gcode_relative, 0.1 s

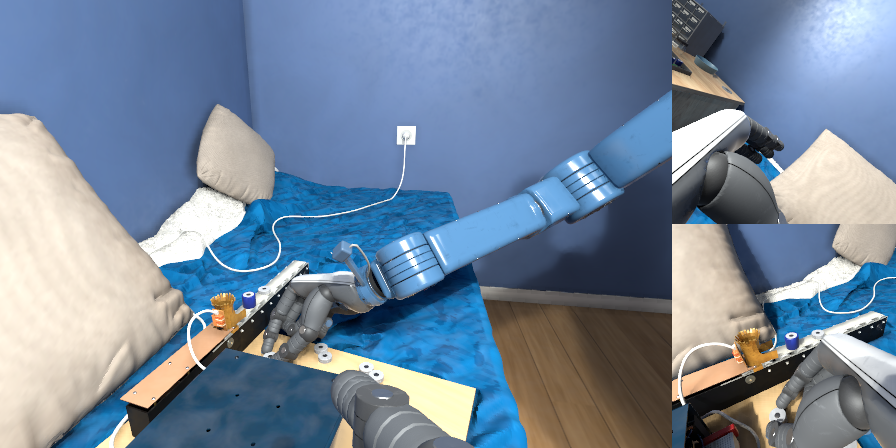R 886 -127 28, 53 42 -74, 63 -78 0, 7, tips 21 45 176, 22 86 178, 9 61 100, -14 57 89, -30 56 80. L 740 319 311, 76 -62 -18, -64 -75 -13, 136, tips 21 15 175, 30 -148 177, 6 -149 178, -18 -150 173, -40 -147 146. Camera 666 418 447, 19 -93 -32, -98 -19 -2

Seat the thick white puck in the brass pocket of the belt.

T1 G91 G1 X0.0 Y0.0 Z6.1 A0.0 B0.0 C0.0 S0.0
T1 M100 (ring) 0.0 1.0 -1.1
